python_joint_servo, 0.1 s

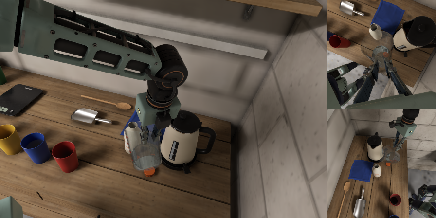R joints -50 22 -51 101 30 66 85, 487 121 283, 2 18 -98, 99 -11 0, 21. Torso joints 430. Camera 283 -209 764, 43 59 -68, 86 -51 10
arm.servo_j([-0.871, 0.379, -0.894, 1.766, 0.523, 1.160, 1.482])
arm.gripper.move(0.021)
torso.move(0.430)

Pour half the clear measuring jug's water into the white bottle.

arm.servo_j([-0.949, 0.437, -0.906, 1.683, 0.442, 1.191, 1.612])
arm.gripper.move(0.000)
